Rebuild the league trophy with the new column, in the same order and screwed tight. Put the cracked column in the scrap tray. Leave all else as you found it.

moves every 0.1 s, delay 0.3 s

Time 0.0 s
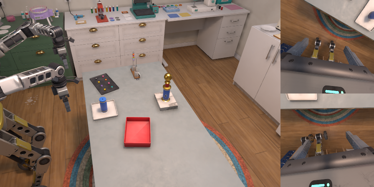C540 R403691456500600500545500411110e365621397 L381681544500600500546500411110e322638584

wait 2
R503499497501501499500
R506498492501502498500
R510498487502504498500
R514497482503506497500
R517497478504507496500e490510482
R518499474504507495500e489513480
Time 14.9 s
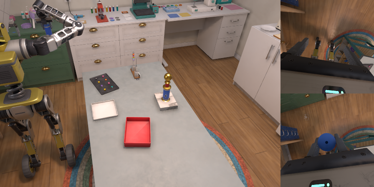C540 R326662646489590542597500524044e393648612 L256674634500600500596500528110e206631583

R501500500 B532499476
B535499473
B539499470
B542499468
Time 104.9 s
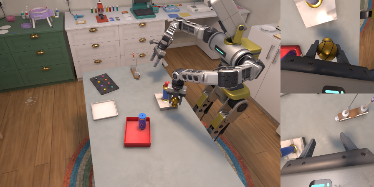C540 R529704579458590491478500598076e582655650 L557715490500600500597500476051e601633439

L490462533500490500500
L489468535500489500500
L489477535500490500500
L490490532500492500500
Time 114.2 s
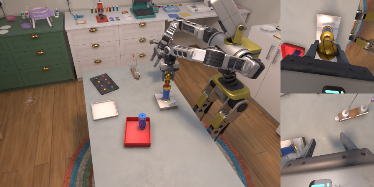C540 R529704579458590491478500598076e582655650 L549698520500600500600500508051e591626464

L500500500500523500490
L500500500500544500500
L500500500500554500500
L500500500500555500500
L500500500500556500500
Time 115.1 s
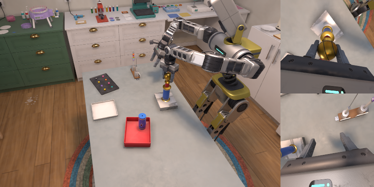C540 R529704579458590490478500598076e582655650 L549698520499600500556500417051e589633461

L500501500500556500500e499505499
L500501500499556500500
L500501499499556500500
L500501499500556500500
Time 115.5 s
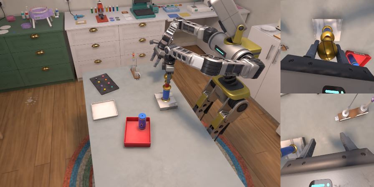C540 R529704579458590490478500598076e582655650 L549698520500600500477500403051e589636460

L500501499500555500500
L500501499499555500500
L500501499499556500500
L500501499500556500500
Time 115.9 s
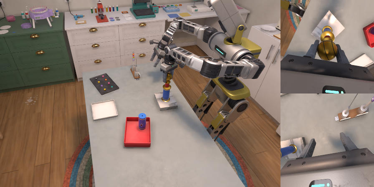C540 R529704579458590490478500598076e582655650 L549699520500600500412500452051e588639460

L500501499500556500500
L499501499500556500500
L499501499500555500500e500502499
L499501499500555500500
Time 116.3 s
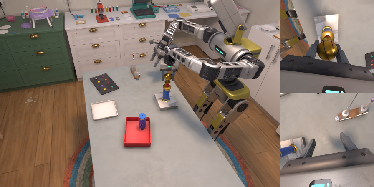C540 R529704579458590490478500598076e582655650 L549699520500600500403500522051e588641459

L499501499500556500500
L499501500500556500500
L499501500500555500500
L499501500500555500500
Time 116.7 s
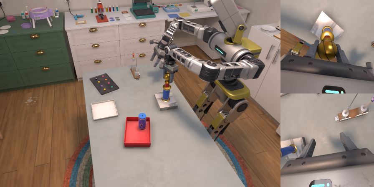C540 R529703579458590490478500598076e582655650 L549699520500600500451500587051e588643459

L499501500500552500500
L499501500500533500500
L499501500500512500500
hold
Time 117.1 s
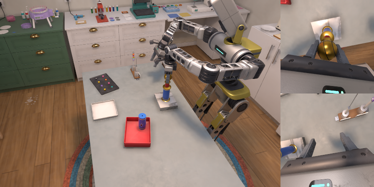C540 R529704579458590490478500598076e582655650 L549699520500600500531500595051e587645459

hold
L499501500500500500516
hold
hold
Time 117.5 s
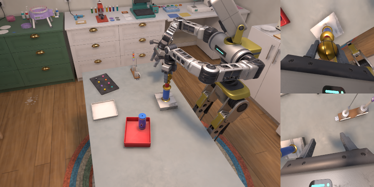C540 R529704579458590491478500598076e582655650 L549699520500600500557500582051e587645459

hold
L501500501500496500500
L500500500500477500500
L500500500500456500500
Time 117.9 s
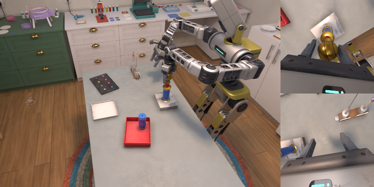C540 R529704579458590491478500598076e582655650 L549699520500600500557500582067e587646459

L500500500500446500500e501493500
L500500500500445500500
L500499500500444500500
L500499500500444500500
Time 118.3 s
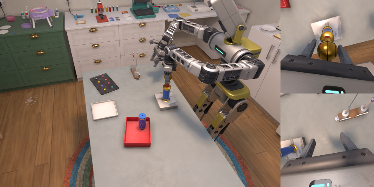C540 R529704579458590491478500598076e582655650 L549699520500600500517500599067e587645459

L500500500500444500500
L500500500500445501500
L500500500500445501500
L500500500501444500500
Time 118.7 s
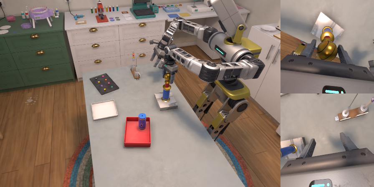C540 R529704579458590491478500598076e582655650 L549699520500600500439500579067e588643459

L500500500501444500500e501493501
L500500500500444500500
L501500500500445500500
L500500500500445500500
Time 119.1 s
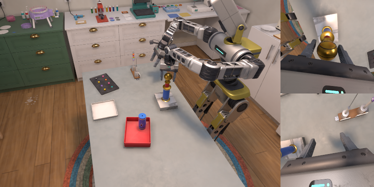C540 R529704579458590491478500598076e582655650 L549699520500600500400500508067e588641459

L500500500500444500500
L500500500500444500500
L500500500500445500500
L500499500500445500500
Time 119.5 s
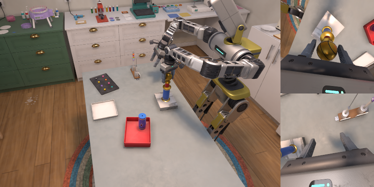C540 R529704579458590491478500598076e582655650 L549699520500600500434500424067e588638460

L500499500500444500500e502489503
L500500500500444500500
L500500501500445500500
L500500500500445500500
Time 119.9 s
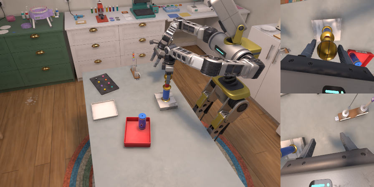C540 R529704579458590491478500598076e582655650 L549699520500600500501500400067e589636460

L500500500500444500500
L500500500500444500500
L500500500500445500500
L500499500500448500500
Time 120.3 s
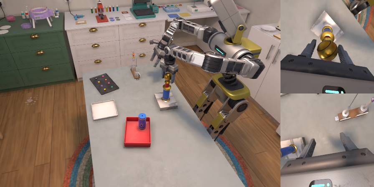C540 R529704579458590491478500598076e582655650 L549699520500600500581500441067e590631462

L500500500500467500500
hold
hold
L500500500500500500460
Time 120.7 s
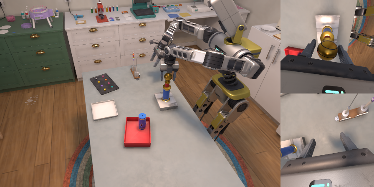C540 R529704579458590491478500598076e582655650 L549699520500600500600500504067e590628463

L500500500500500500460
L500500500500500500460
L500500500500500500490
L500500500500504500490
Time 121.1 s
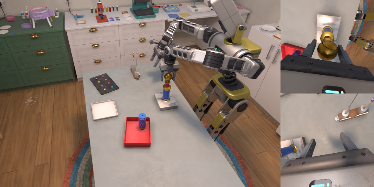C540 R529704579458590491478500598076e582655650 L549699520500600500600500508052e591628463

L500500500500523500490
L500500500500544500500
L500500500500554500500
L500500500500555500500
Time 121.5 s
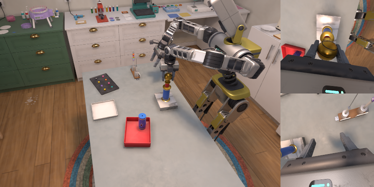C540 R529704579458590491478500598076e582655650 L549699520500600500600500502051e591628463

L500500500500556500500
L500500500500556500500e499505498
L500500500500556500500
L500501500500555500500
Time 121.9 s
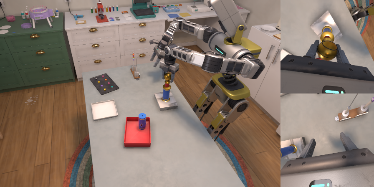C540 R529704579458590491478500598076e582655650 L549699520500600500564500423051e589633461

L500501500500555500500
L500501500500556500500
L500501500500556500500
L500501500500556500500
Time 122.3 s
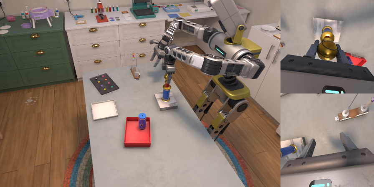C540 R529704579458590490478500598076e582655650 L549699520500600500487500401051e589635460

L500501500500556500500
L500501500500556500500
L500501500500555500500
L500501500500555500500
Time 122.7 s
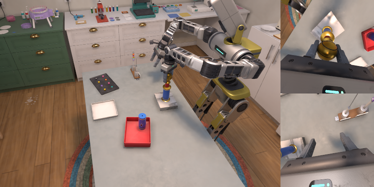C540 R529704579458590491478500598076e582655650 L549699520500600500424500435051e588638460

L500501500500556500500e500502499
L500501500500556500500
L500501500500556500500
L500501500500556500500
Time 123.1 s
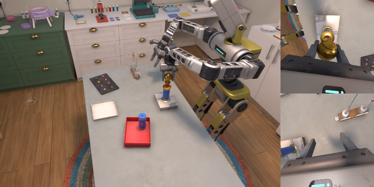C540 R529704579458590491478500598076e582655650 L549699520500600500401500512051e588641459

L500501500500556500500
L500501500500555500500
L500501500500555500500
L500501500500556500500
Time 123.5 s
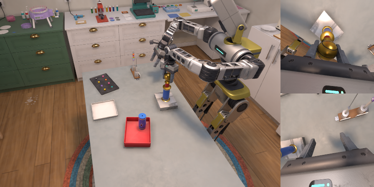C540 R529704579458590491478500598076e582655650 L549699520500600500451500587051e588643459

L500501500500556500500
L500501500500552500500
L500501500500533500500
hold
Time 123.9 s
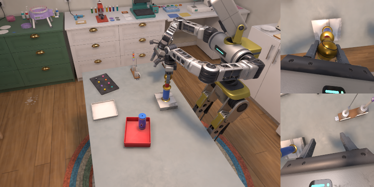C540 R529704579458590491478500598076e582655650 L549699520500600500531500595051e587645459

hold
hold
L500501500500500500516
hold
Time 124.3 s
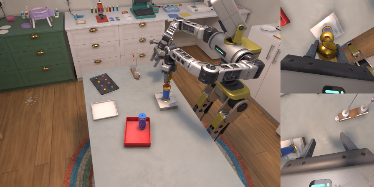C540 R529704579458590491478500598076e582655650 L549699520500600500557500582051e587646459

hold
hold
L500500500500487500500
L500500500500465500500
L499500500500450500500e501494500
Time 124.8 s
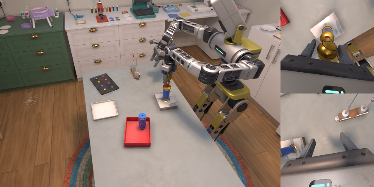C540 R529704579458590491478500598076e582655650 L549699520500600500557500582067e587646459

L499500500500446500500
L500499500500445500500
L501500500500444500500
L500500500500444501500
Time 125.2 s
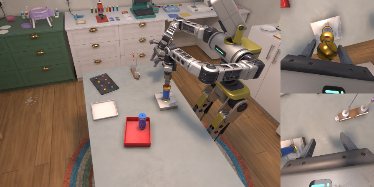C540 R529704579458590491478500598076e582655650 L549699520500600500517500599067e587645459

L500500500500444501500
L500499500500444500500
L500500499501445500500e501493500
L500500500501445500500
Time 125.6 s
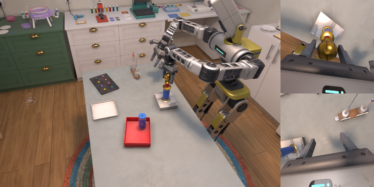C540 R529704579458590491478500598076e582655650 L549699520499600500431500572067e588643459

L500500500500444500500
L500500500500444500500
L500500500500445500500
L500500500500445500500
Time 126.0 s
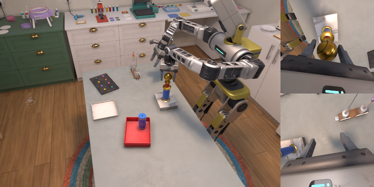C540 R529704579458590491478500598076e582655650 L549699520500600500400500508067e588641459

L500500500500444500500
L500499500500444500500
L500499500500445500500e502490502
L500500500500445500500
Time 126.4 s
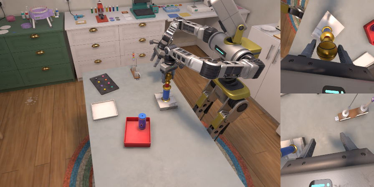C540 R529704579458590491478500598076e582655650 L549699520500600500434500425067e588638460

L500500501500444500500
L500500501500444500500
L500500500500444500500
L500500500500445500500
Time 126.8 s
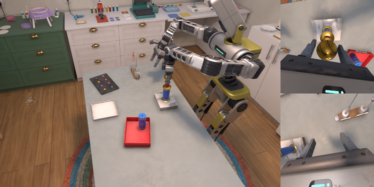C540 R529704579458590491478500598076e582655650 L549699520500600500501500400067e589635461

L500500500500445500500
L500500500500444500500
L500500500500444500500
L500499500500457500500e503489504
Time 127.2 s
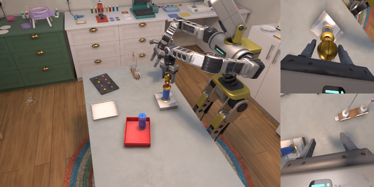C540 R529704579458590491478500598076e582655650 L549699520500600500575500433067e589632462

L500500500500479500500
L500500500
hold
L500500500500500500460
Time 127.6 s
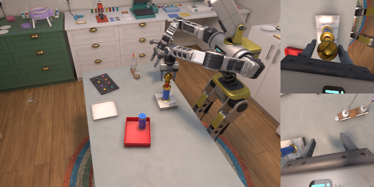C540 R529704579458590491478500598076e582655650 L549699520500600500600500503067e590628463

L500500500500500500460
L500500500500500500460
L500500500500500500490
L500500500500513500490
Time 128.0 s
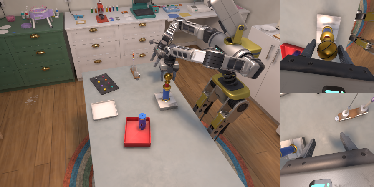C540 R529704579458590491478500598076e582655650 L549699520500600500600500508065e591628463

L500500500500535500490
L500500500500550500500
L500500500500555500500
L500500500500556500500
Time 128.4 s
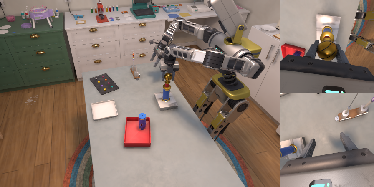C540 R529704579458590491478500598076e582655650 L549699520500600500600500501051e590628463

L500500500500556500500
L500500500500555500500
L500500500500555500500
L500500500500556500500
